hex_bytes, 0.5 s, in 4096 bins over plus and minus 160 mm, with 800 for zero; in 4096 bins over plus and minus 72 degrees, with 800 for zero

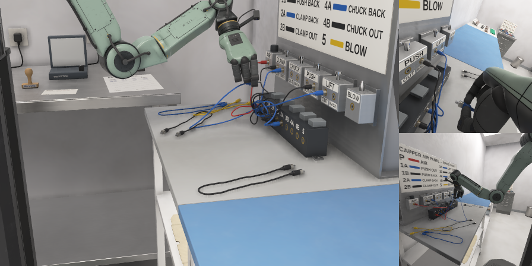R 149 318 1375, 23 97 8, 14 5 -99, 0, tips 22 44 128, 25 67 130, 8 54 76, -14 51 68. Base. Camera 477, 0 32 95, 100 1 0

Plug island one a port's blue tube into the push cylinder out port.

C428AD8A980C80B7F3FF37FA7BA82F7F084882B80080A7EA80080F7EB800800800
